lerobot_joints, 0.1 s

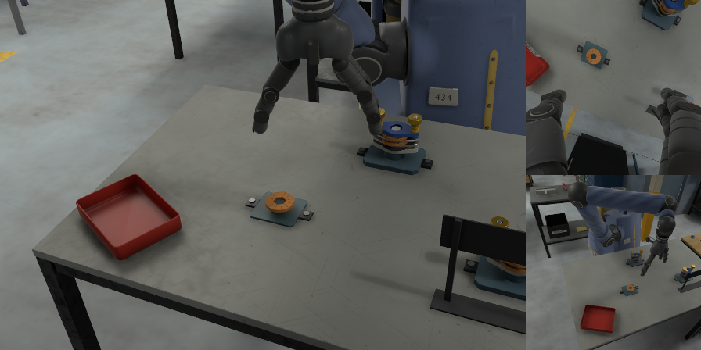R joints -13 147 37 104 -84 56 44, 610 -333 245, 0 0 -100, 0 100 0, 152, tips 0 -92 177, 15 90 178, -15 90 178. Torso joints 371. Base. Camera 1458 -309 773, -80 -11 -59, -8 99 -8
{"j1.pos": -12.8, "j2.pos": 146.9, "j3.pos": 37.0, "j4.pos": 104.2, "j5.pos": -83.7, "j6.pos": 55.7, "j7.pos": 43.9, "grip.pos": 100, "thumb_x.pos": 0.0, "thumb_y.pos": -91.7, "thumb_z.pos": 176.7, "index_x.pos": 15.2, "index_y.pos": 90.1, "index_z.pos": 178.2, "middle_x.pos": -15.2, "middle_y.pos": 90.1, "middle_z.pos": 178.2, "t1.pos": 370.7, "forward.pos": 0.0, "left.pos": 0.0, "turn_left.pos": 0.0}

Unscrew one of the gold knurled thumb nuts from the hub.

{"j1.pos": -12.7, "j2.pos": 146.9, "j3.pos": 37.1, "j4.pos": 104.3, "j5.pos": -83.7, "j6.pos": 55.7, "j7.pos": 43.9, "grip.pos": 100, "thumb_x.pos": 0.0, "thumb_y.pos": -91.7, "thumb_z.pos": 176.7, "index_x.pos": 15.2, "index_y.pos": 90.1, "index_z.pos": 178.2, "middle_x.pos": -15.2, "middle_y.pos": 90.1, "middle_z.pos": 178.2, "t1.pos": 370.7, "forward.pos": -3.9, "left.pos": 2.6, "turn_left.pos": 0.4}
